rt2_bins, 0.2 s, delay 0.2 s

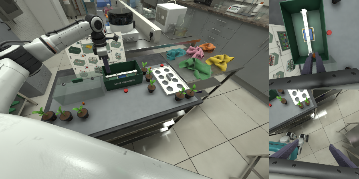R 273 -346 434, 0 0 -100, 0 -100 0, 128. L 547 319 144, -1 -1 -100, -84 -55 1, 12. Base. Head 16 52. Camera 143 21 529, 60 17 -78, 28 -96 0

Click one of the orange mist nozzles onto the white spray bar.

0 128 128 128 128 128 128 0 128 128 128 128 128 128 254 128 128 128 128 128
